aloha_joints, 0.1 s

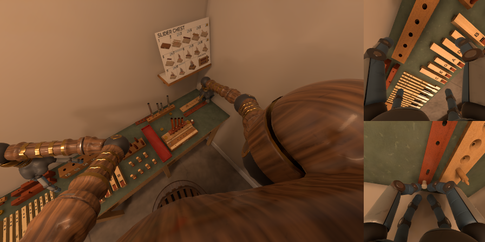R joints 53 59 -88 51 43 -66 28, 780 -630 820, 14 -32 -94, 93 -28 24, 27, tips 0 -24 179, 24 0 178, 0 23 179, -23 0 179. L joints -22 50 84 107 -52 -105 12, 536 541 981, 0 0 -100, 0 -100 0, 195, tips 0 110 179, 110 0 179, 0 -110 179, -110 0 179. Torso joints 484. Base. Head -25 56. Camera 102 -32 1716, 50 -24 -83, -42 -91 0
[-0.376, 0.879, 1.468, 1.874, -0.916, -1.840, 0.202, 1.00, 0.000, 0.110, 0.179, 0.110, 0.000, 0.179, 0.000, -0.110, 0.179, -0.110, 0.000, 0.179, 0.917, 1.023, -1.531, 0.899, 0.744, -1.153, 0.497, 0.14, 0.000, -0.024, 0.179, 0.024, 0.000, 0.178, 0.000, 0.023, 0.179, -0.023, 0.000, 0.179, 0.484, 0.000, 0.000, 0.000, -0.438, 0.980]

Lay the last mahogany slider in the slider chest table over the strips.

[-0.375, 0.879, 1.468, 1.874, -0.916, -1.840, 0.202, 1.00, 0.000, 0.110, 0.179, 0.110, 0.000, 0.179, 0.000, -0.110, 0.179, -0.110, 0.000, 0.179, 0.898, 1.010, -1.526, 0.859, 0.740, -1.123, 0.482, 0.14, 0.000, -0.024, 0.179, 0.024, 0.000, 0.179, 0.000, 0.023, 0.179, -0.024, 0.000, 0.178, 0.484, 0.000, 0.000, 0.000, -0.435, 0.980]
